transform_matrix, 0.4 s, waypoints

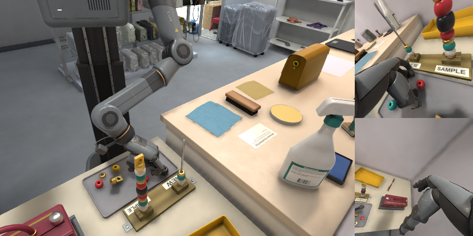R 549 -130 551, 0 0 -100, 100 0 0, 96, tips 17 -13 122, 29 106 123, 6 107 125, -18 107 121. L 518 133 30, 9 -2 -100, -27 -96 -1, 20, tips 17 -21 108, 26 -71 109, 6 -44 75, -13 -40 67. Base. Camera 977 97 606, -76 22 -61, 24 97 4
right matrix: -0.001 1.000 -0.001 0.549 1.000 0.001 0.000 -0.130 0.000 -0.001 -1.000 0.551; gripper: 0.096; thumb: 0.017 -0.013 0.122; index: 0.029 0.106 0.123; middle: 0.006 0.107 0.125; ring: -0.018 0.107 0.121
left matrix: 0.960 -0.266 0.090 0.518 -0.266 -0.964 -0.016 0.133 0.091 -0.008 -0.996 0.030; gripper: 0.020; thumb: 0.017 -0.021 0.108; index: 0.026 -0.071 0.109; middle: 0.006 -0.044 0.075; ring: -0.013 -0.040 0.067
base: 0.000 0.000 0.000

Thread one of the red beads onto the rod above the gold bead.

left matrix: 0.960 -0.265 0.089 0.526 -0.264 -0.964 -0.024 0.132 0.092 0.000 -0.996 0.017; gripper: 0.016; thumb: 0.018 -0.023 0.107; index: 0.026 -0.069 0.108; middle: 0.006 -0.043 0.075; ring: -0.013 -0.039 0.067
